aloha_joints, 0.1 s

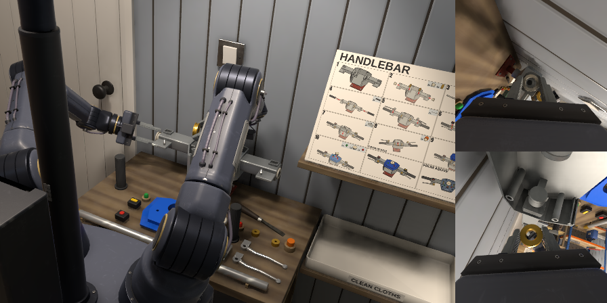R joints -21 59 -21 65 58 59 47, 625 60 215, 10 77 -62, -91 -18 -38, 47. L joints 30 62 6 67 60 66 -15, 639 228 140, 42 -87 -25, 50 -1 87, 35. Torso joints 560. Base. Camera -473 -458 850, 81 31 -50, 40 -91 9
[0.528, 1.074, 0.107, 1.169, 1.052, 1.151, -0.264, 0.32, -0.369, 1.036, -0.371, 1.138, 1.020, 1.027, 0.813, 0.42, 0.560, 0.000, 0.000, 0.000]

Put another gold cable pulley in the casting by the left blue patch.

[0.527, 1.072, 0.106, 1.172, 1.053, 1.143, -0.267, 0.22, -0.389, 1.078, -0.439, 1.070, 0.995, 1.059, 1.100, 0.34, 0.560, 0.000, 0.000, 0.000]
